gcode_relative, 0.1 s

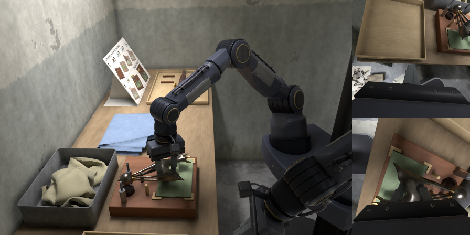R 600 -70 96, 5 1 -100, 99 11 5, 39. L 530 277 157, 41 -33 -85, -45 -88 13, 0. Base. Camera 793 685 731, -26 -83 -49, -94 32 -5

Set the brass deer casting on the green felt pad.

T1 G91 G1 X-0.2 Y-0.4 Z-5.7 A0.0 B-0.4 C0.2 S30.5
